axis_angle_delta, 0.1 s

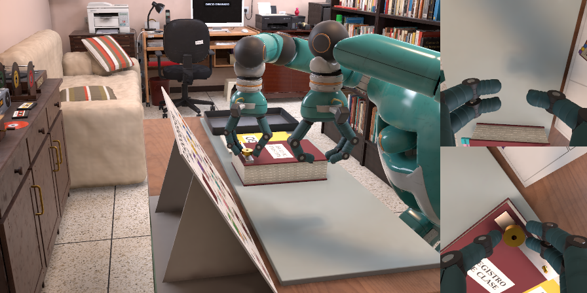R 577 7 95, 0 0 -100, 76 -65 1, 30, tips 0 -24 146, 12 23 146, -12 23 147. L 509 248 147, -1 0 -100, 100 -9 -1, 27, tips 0 23 129, 12 -21 130, -12 -21 130. Base. Camera 932 1011 488, -26 -90 -34, -96 27 0

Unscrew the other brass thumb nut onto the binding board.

right position: 0.1 0.1 0.0; rotation: 0.00 0.00 -1.00 27.5; thumb: 0.0 0.0 0.0; index: 0.0 0.0 0.0; middle: 0.0 0.0 0.0
left position: 0.0 0.0 0.0; gripper: 2.8; thumb: 0.0 0.0 0.0; index: 0.0 -0.1 0.0; middle: 0.0 -0.1 0.0
